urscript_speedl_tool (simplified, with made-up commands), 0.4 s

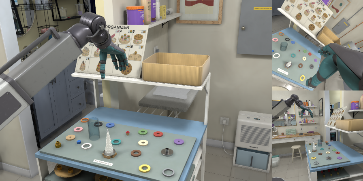R -110 307 1045, 1 100 0, 46 -1 89, 93, tips 15 -10 122, 21 103 119, 4 105 123, -13 105 119, -28 101 98. Base. Camera 775, -1 35 94, 100 4 0

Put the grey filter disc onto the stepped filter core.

speedl(in_tool([-0.007, 0.010, 0.007, 0.01, 0.00, 0.00]), a=5)
rq_move(0)
set_thumb([0.000, 0.000, 0.000])
set_index([0.000, 0.000, 0.000])
set_middle([0.000, 0.000, 0.000])
set_ring([0.000, 0.000, 0.000])
set_little([0.000, 0.000, 0.000])
set_base([0.201, -0.092, 0.000])
